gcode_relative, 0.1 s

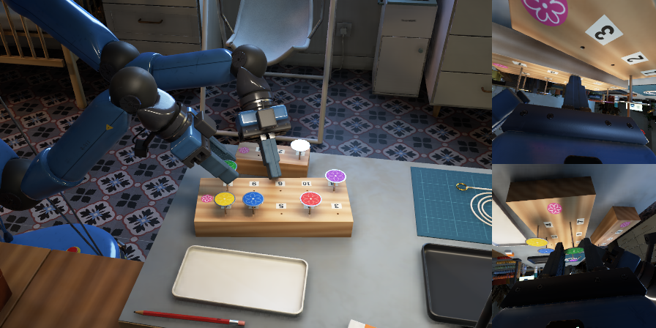R 676 -109 96, 61 19 -77, -30 95 0, 37. L 755 -63 58, 34 -67 -66, 89 45 0, 0. Camera 858 -796 664, -16 77 -62, 98 19 -2

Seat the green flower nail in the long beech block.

T1 G91 G1 X16.4 Y0.6 Z4.0 A0.0 B0.0 C0.0 S0.6
T2 G91 G1 X0.0 Y0.0 Z0.0 A0.0 B0.0 C0.0 S0.2
